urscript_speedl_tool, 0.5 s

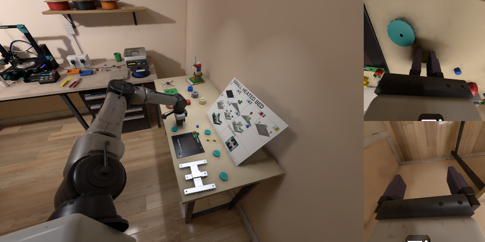R 218 525 -141, 0 100 0, -30 0 95, 94. L -16 647 638, 0 100 0, -26 0 97, 15. Base. Head 73 45. Camera 1463, 0 70 71, 100 0 0

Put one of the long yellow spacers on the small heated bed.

speedl(in_tool([0.000, 0.000, 0.000, 0.00, 0.00, 0.00]), a=5) # right
rq_move(0) # right
speedl(in_tool([0.012, -0.021, -0.073, 0.00, 0.00, 0.00]), a=5) # left
rq_move(255) # left
set_base([0.000, 0.000, 0.000])
set_head([0.00, 0.00])
